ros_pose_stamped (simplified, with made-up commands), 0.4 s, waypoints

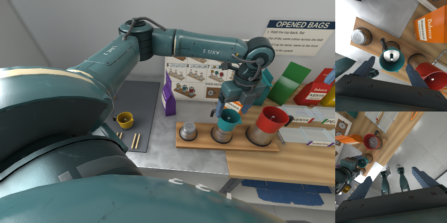R 478 -54 376, 0 0 -100, 0 -100 0, 110. L 489 148 162, 1 -1 -100, 82 -57 1, 86. Base. Head 45 47. Camera 86 56 537, 48 48 -73, 71 -71 0
right_pose: {position: {x: 0.4776, y: -0.0545, z: 0.3761}, orientation: {x: 1.000, y: 0.000, z: 0.000, w: 0.000}}
right_gripper: {position: 0.1100}
left_pose: {position: {x: 0.4886, y: 0.1476, z: 0.1618}, orientation: {x: 0.886, y: 0.464, z: 0.004, w: 0.006}}
left_gripper: {position: 0.0859}
base: {forward: 0.0000, left: 0.0000, turn_left: 0.000}
head: {pan: 0.786, tilt: 0.819}

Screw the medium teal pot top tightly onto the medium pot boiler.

right_pose: {position: {x: 0.4775, y: -0.0544, z: 0.3762}, orientation: {x: 1.000, y: 0.000, z: 0.000, w: 0.000}}
left_pose: {position: {x: 0.4887, y: 0.1474, z: 0.1549}, orientation: {x: 0.671, y: 0.741, z: 0.004, w: 0.005}}
base: {forward: -0.0001, left: 0.0001, turn_left: 0.000}
